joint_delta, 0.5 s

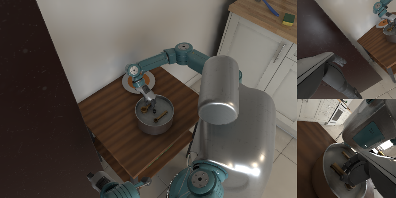R joints 89 38 -83 86 118 -97 -108, 452 -178 82, -2 7 -100, -91 41 5, 7, tips 15 35 124, 25 58 125, 7 58 126. L joints 73 96 -20 126 107 -84 17, 386 360 338, 0 0 -100, -94 34 0, 96, tips 15 12 123, 21 -106 124, 4 -106 125. Torso joints 205. Base. Camera 184 527 1116, 22 -57 -79, -93 -36 0

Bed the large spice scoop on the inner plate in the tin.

R495497499495495502496493t501505499i499497500m500497499 L500499501500499499500500 B500500500
